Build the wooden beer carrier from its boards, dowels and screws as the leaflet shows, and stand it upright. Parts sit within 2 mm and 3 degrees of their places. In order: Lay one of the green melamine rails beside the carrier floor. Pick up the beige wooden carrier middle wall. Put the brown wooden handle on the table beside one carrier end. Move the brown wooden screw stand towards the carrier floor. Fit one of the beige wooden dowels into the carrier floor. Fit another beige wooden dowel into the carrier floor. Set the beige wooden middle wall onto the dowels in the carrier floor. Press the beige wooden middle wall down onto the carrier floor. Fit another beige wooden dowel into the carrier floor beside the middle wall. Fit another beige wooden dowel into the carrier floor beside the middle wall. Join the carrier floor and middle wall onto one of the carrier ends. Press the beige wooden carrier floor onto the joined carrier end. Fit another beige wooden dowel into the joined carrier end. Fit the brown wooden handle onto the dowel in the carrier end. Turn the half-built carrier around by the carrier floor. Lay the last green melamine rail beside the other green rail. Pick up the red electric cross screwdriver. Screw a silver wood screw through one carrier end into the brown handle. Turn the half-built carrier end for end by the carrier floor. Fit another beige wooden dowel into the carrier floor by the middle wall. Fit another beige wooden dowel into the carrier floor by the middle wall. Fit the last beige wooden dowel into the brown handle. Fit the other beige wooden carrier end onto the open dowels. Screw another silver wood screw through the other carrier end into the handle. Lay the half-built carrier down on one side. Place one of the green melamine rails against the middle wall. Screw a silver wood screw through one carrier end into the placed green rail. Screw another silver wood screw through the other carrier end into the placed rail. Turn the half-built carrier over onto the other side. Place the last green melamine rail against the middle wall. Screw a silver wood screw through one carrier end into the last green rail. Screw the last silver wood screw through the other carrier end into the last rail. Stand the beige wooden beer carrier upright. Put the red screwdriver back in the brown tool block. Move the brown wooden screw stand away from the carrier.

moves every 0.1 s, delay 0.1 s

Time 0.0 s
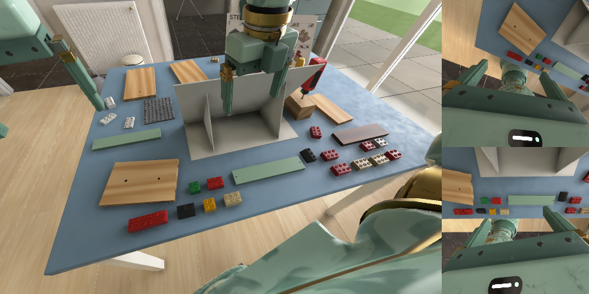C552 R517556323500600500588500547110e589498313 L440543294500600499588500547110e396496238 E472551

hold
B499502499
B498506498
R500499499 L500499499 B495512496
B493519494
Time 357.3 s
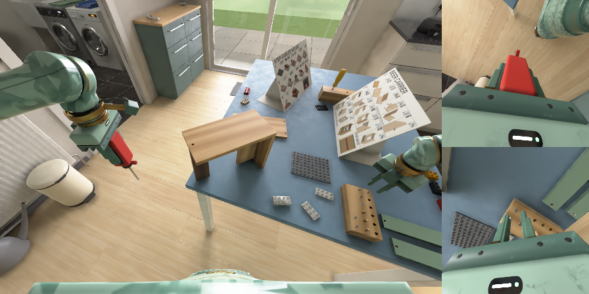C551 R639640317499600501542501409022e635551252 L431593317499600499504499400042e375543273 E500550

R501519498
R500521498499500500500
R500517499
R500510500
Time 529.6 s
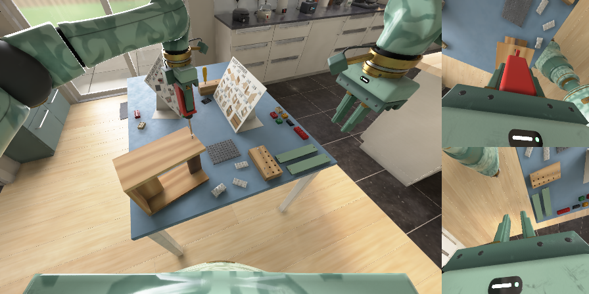C551 R571568321500600501477499597022e625529275 L473582359499600501556501417042e424531307 E500550

L500510500
L500510500
L500511500
L501511500
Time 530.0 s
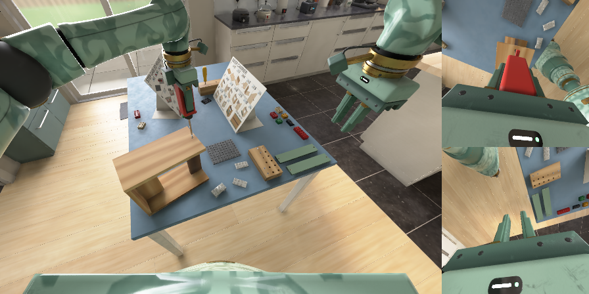C551 R571568321500600501477499597022e625529275 L473582359499600501556501417042e423531307 E500550

L501512501
hold
hold
L500512500
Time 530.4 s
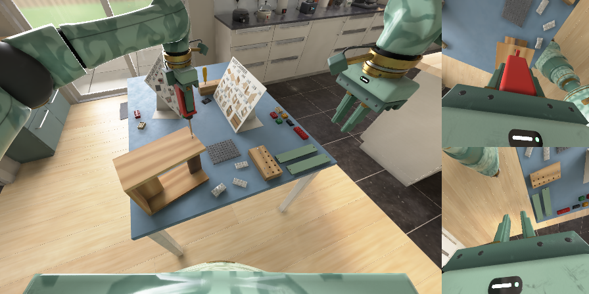C550 R571568321500600501477499597022e625529276 L473582359499600501556501417042e424531307 E500550

hold
hold
hold
L501511501
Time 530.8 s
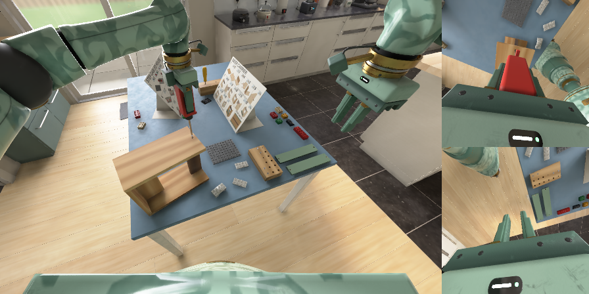C550 R571568321500600501477499597022e625529275 L473583359499600501556501417042e423531307 E500550

hold
L501511500
hold
L500511500
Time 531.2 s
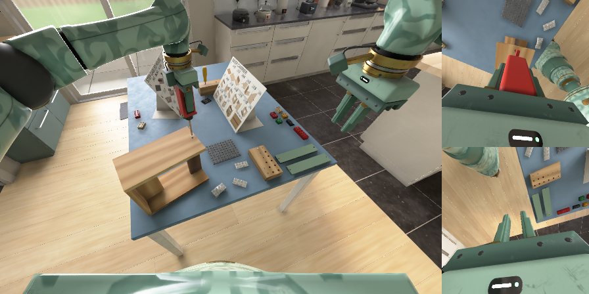C551 R571568321500600501477499597022e625529275 L473583359499600501557501418042e423531307 E500550

hold
L501511501
L501511501
L501511500
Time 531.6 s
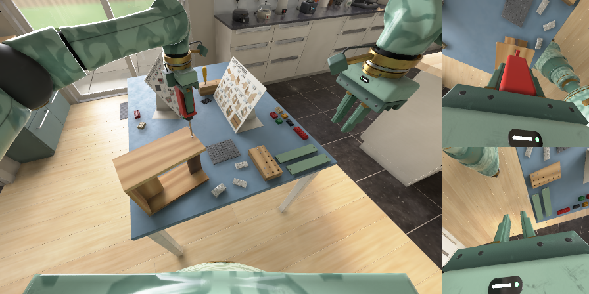C551 R571568321500600501477499597022e625529275 L473583359499600501557501418042e423532307 E500550

hold
L500511500
hold
L501511501
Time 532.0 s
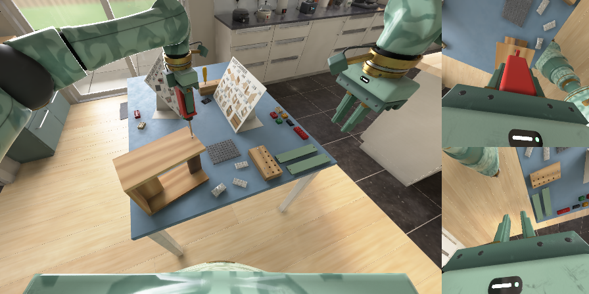C551 R571568321500600501477499597022e625529275 L473584359499600501557501418042e423532307 E500550

L501511501
L501511500
L500511500
L500512500
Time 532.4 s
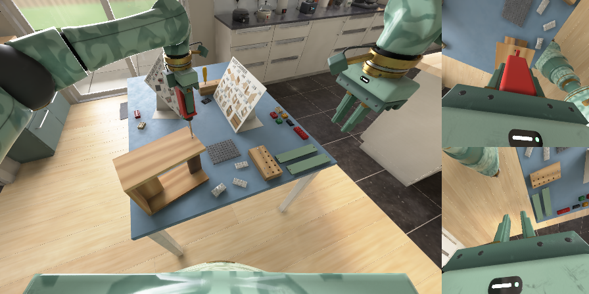C551 R571568321500600501477499597022e625529275 L473584359499600501557501418042e423532307 E500550

hold
hold
hold
L501512501
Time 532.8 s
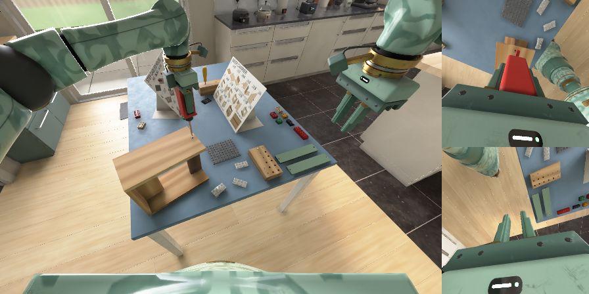C550 R571568321500600501477499597022e625529275 L473584359499600501557501418042e423532307 E500550

hold
hold
L500512500
hold
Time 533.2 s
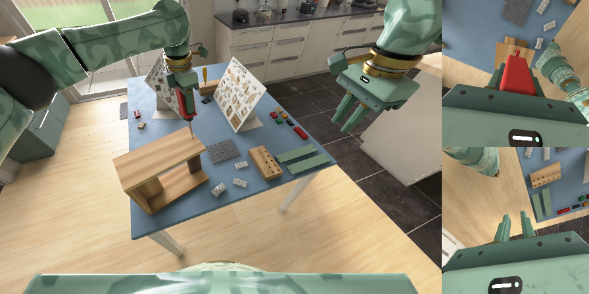C550 R571568321500600501477499597022e625529276 L473584359499600501557501418042e423532307 E500550

hold
L501512501
hold
L501513500
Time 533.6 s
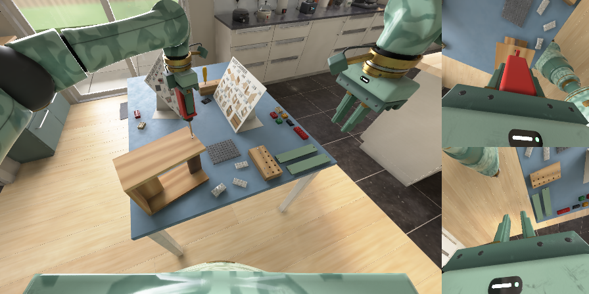C550 R571568321500600501477499597022e625529276 L473584359499600501557501418042e423532308 E500550

hold
hold
hold
L500513501
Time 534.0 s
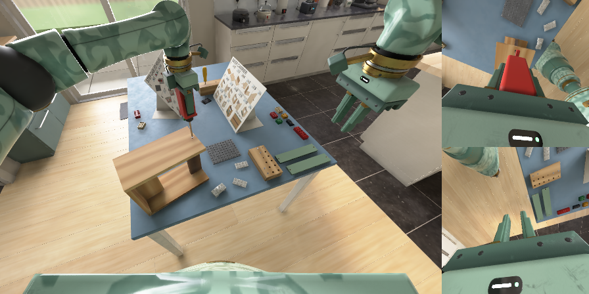C550 R571568321500600501477499597022e625529276 L473585359499600501557501418042e423532308 E500550

hold
hold
L501513500
hold
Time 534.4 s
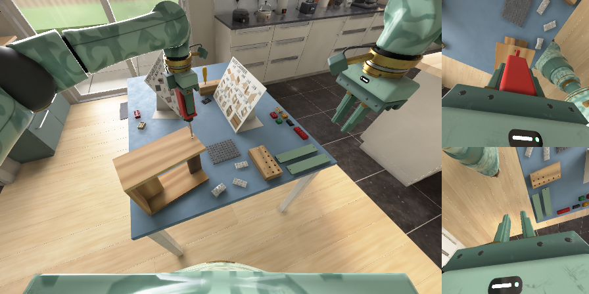C550 R571568321500600501477499597022e625529276 L473585359499600501557501418042e423533308 E500550

hold
L500513501
hold
hold
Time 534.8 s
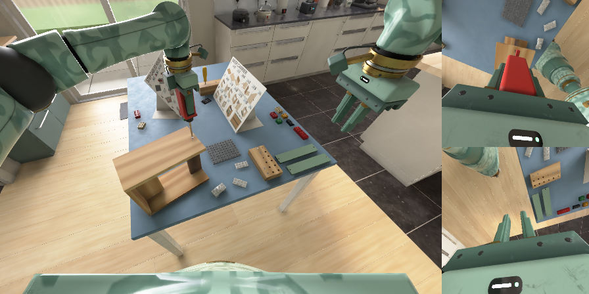C550 R571568321500600501477499597022e625529276 L473585359499600501557501418042e423533308 E500550

L501514500
hold
hold
L500514501
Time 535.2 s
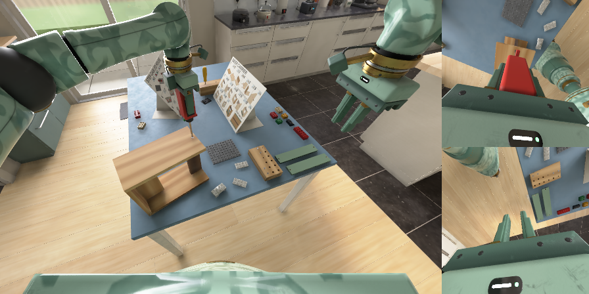C550 R571568321500600501477499597022e625529276 L473585359499600501557501418042e423533308 E500550

hold
hold
L501514500
hold
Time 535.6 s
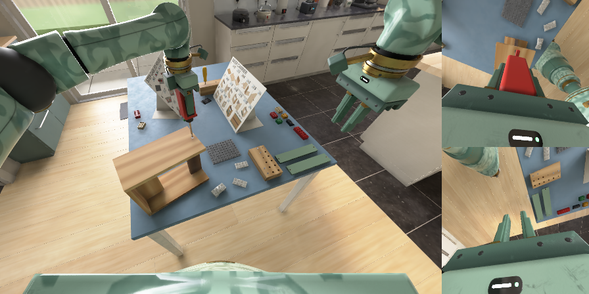C550 R571568321500600501477499597022e625529276 L473586359499600501557501418042e423533308 E500550

L500514501
L500514501
hold
hold
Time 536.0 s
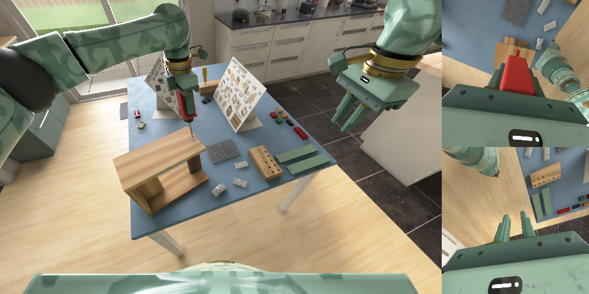C550 R571568321500600501477499597022e625529276 L473586359499600501557501418042e423533308 E500550

hold
hold
hold
hold
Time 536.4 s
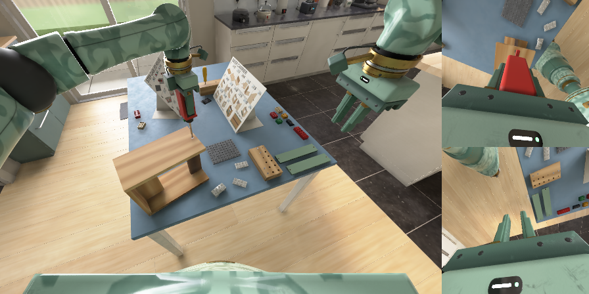C550 R571568321500600501477499597022e625529276 L473586359499600501557501418042e423533308 E500550

hold
hold
hold
hold
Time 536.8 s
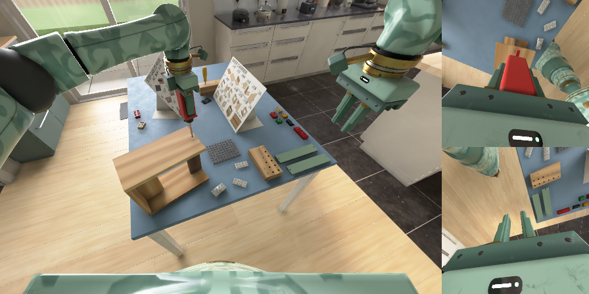C550 R571568321500600501477499597022e625529276 L473586359499600501558501418042e423533308 E500550

hold
hold
hold
hold
